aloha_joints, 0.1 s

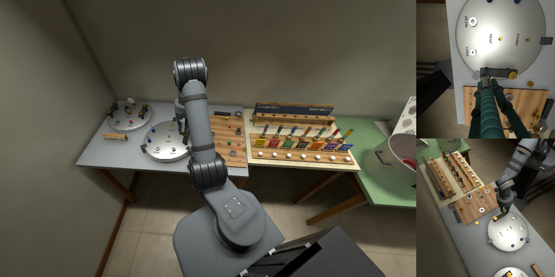R joints -10 24 39 95 -5 59 -140, 590 -28 153, -4 16 -99, 98 22 0, 25. Torso joints 823. Base. Head -28 51. Camera 7 133 831, 55 -30 -78, -47 -88 0
[-0.166, 0.423, 0.680, 1.665, -0.085, 1.031, -2.450, 0.19, 0.823, 0.000, 0.000, 0.000, -0.490, 0.893]

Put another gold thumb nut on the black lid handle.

[-0.174, 0.431, 0.679, 1.682, -0.075, 1.001, -2.446, 0.13, 0.823, 0.000, 0.000, 0.000, -0.489, 0.892]
